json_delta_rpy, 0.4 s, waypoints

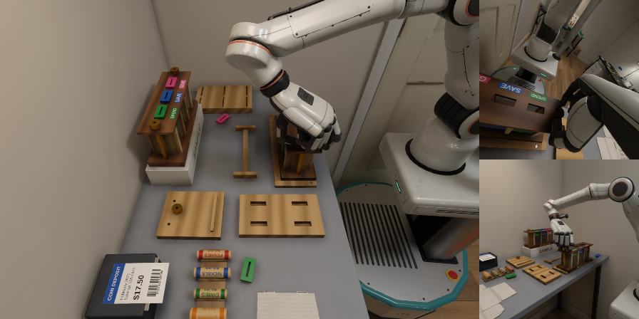R 503 143 131, -3 1 -100, -97 22 3, 22, tips 22 36 154, 24 96 156, 9 62 95, -14 59 83, -31 58 75. Base. Camera 609 644 620, 9 -67 -73, -99 -10 -3

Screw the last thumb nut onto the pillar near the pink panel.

{"arm": {"position": {"x": 0.9, "y": 0.9, "z": 11.7}, "rotation": {"roll": 0.2, "pitch": 0.1, "yaw": 20.8}, "grip": 0.18, "thumb": {"thumb_x": 0.7, "thumb_y": -1.8, "thumb_z": 0.5}, "index": {"index_x": -0.3, "index_y": 3.8, "index_z": 0.7}, "middle": {"middle_x": 0.0, "middle_y": -0.8, "middle_z": 10.1}, "ring": {"ring_x": 0.0, "ring_y": -0.6, "ring_z": 6.6}, "little": {"little_x": 0.2, "little_y": -0.5, "little_z": 7.3}}}
